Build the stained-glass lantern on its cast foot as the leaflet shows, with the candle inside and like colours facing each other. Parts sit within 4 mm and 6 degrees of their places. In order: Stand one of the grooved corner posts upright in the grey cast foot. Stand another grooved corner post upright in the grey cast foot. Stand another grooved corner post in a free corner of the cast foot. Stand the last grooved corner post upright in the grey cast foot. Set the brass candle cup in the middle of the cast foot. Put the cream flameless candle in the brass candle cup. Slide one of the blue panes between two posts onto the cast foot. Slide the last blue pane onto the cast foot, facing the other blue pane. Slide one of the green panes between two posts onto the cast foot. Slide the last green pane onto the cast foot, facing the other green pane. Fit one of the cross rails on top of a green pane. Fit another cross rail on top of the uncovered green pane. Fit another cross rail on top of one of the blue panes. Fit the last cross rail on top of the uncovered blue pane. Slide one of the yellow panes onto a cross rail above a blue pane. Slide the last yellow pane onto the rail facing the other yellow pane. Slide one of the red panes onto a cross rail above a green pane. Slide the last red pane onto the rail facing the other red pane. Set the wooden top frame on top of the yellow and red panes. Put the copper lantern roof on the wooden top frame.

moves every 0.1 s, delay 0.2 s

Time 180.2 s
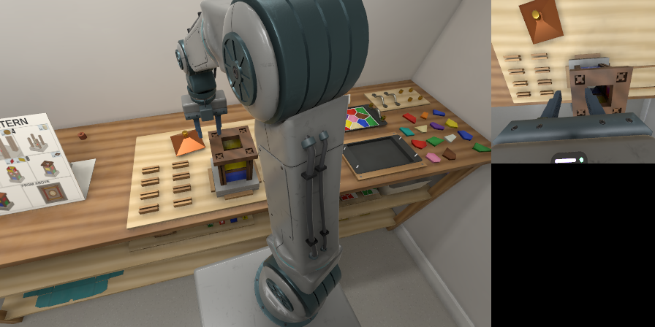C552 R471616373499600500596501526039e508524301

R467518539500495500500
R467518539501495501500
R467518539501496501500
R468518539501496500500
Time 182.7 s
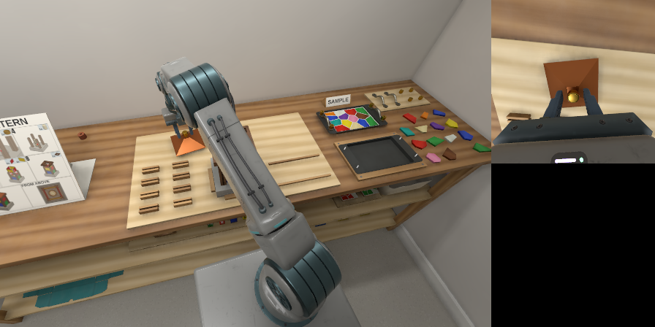C552 R440655409499600500592501540039e480562338

R500500500500500500500
hold
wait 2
R500483500
R500466500
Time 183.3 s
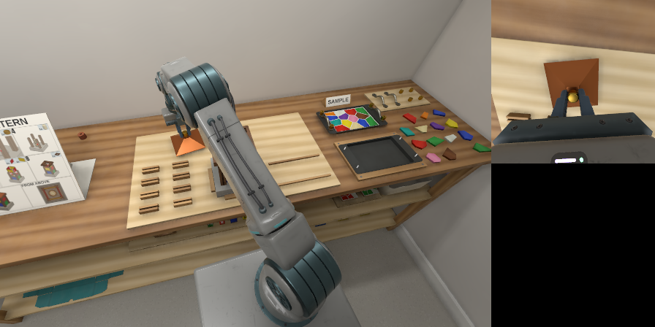C552 R440655409499600500592501540021e480562339

R500448500
R501443499
R502441499
R506442496
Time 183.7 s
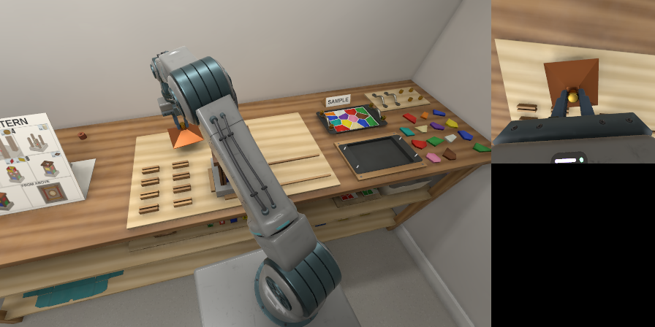C552 R440638409499600500591501540021e483556335

R513445490500501500500
R520449484500502500500
R528457476500503500500
R535466470500504500500
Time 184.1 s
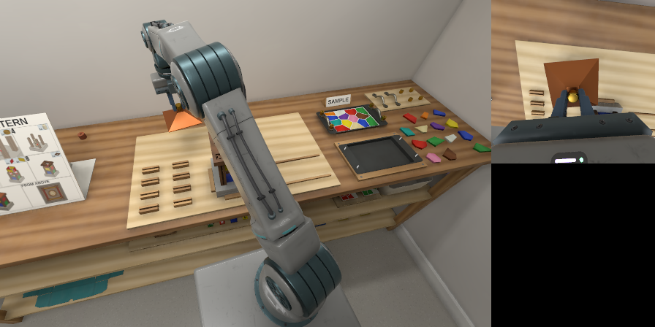C552 R445616405499600500592501539021e488546329

R540477465500505500500
R542485464500505500500
R544490463499504500500
R544492463499504500500
